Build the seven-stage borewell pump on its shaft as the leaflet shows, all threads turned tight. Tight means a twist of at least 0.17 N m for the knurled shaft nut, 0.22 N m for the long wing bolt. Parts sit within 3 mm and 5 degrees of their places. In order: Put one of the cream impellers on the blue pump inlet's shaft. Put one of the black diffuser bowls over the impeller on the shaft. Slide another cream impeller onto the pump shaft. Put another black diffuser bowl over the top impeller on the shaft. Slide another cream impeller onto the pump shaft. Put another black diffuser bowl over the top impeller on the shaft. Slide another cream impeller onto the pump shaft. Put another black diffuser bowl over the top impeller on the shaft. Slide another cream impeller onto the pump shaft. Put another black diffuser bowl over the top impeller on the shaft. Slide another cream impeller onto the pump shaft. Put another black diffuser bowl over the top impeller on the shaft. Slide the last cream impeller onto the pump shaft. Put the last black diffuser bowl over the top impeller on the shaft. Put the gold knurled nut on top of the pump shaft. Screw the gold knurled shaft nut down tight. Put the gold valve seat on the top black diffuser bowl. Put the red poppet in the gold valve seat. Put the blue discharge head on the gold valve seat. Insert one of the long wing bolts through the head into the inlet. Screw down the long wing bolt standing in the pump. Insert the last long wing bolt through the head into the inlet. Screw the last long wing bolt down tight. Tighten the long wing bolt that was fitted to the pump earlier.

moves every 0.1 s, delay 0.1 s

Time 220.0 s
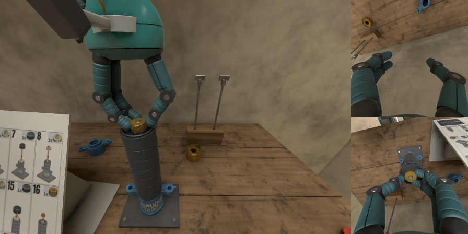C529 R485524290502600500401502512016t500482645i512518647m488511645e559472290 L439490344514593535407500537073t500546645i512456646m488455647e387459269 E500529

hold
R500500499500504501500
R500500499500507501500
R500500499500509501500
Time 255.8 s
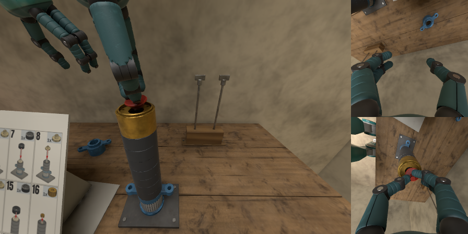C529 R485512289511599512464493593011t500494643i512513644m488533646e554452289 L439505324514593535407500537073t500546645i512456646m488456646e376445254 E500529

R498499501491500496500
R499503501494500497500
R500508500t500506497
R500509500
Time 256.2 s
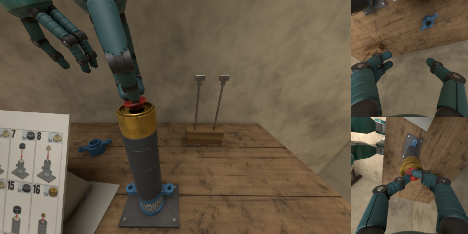C529 R484513289516599500464506593011t500494643i512513644m488533646e550455289 L439505324514593535407500537073t500546645i512456646m488456646e377445254 E500529

R500509500
hold
hold
R500499502
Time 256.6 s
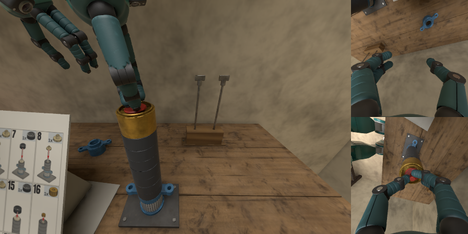C529 R484515289516599501464505593012t500494643i512512644m488533646e550456290 L439505324514593535407500537073t500546645i512456646m488456646e377445254 E500529

R500495503500500501500t500505498
R501495502500500503500
R503498501499500505500
R504500500498500506500t500505498
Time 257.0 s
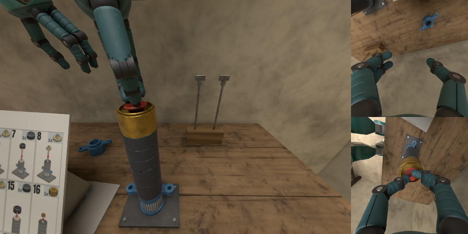C529 R485514290512599500464504593012t500493644i512511644m488533646e553456290 L439505324514593535407500537073t500546645i512456646m488456646e377445254 E500529

R504501500498500506500
R503505500
R501509500
R500510501
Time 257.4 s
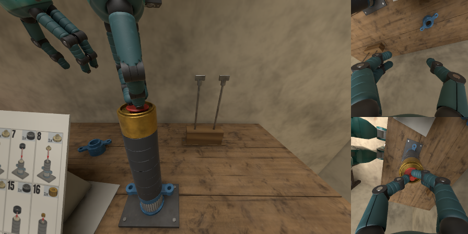C529 R486515290506600498463504593012t500493644i512511644m488533646e557458290 L439505324514593535407500537073t500546645i512456646m488456646e377445254 E500529

R501510501500501500500
R501510501
Rt500504499
R502510502
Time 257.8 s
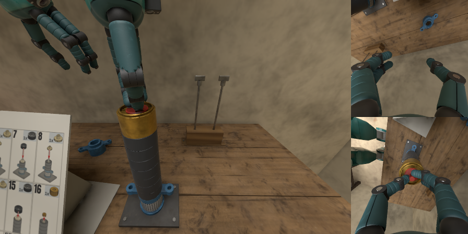C529 R485516290505600498464504593012t500493643i512511644m488533646e557459291 L439506324514593534407500537073t500546645i512456646m488456646e377445254 E500529

Ri500494498m500500501
R501508502500500499500
R500500502500500500500m500500502
R500492503
R502493503500501502500m500500499
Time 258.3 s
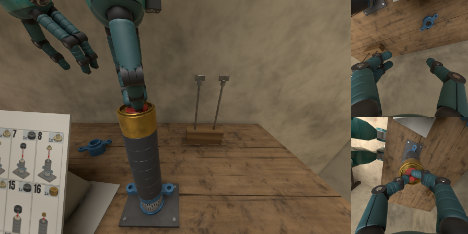C529 R485515290505600498464504593013t500492644i512511644m488533647e558458291 L439506324514593534407500537073t500546645i512456646m488456646e377445254 E500529

R504500502500501503500
R503508501500500502500m500500499
R502511501
R501512502
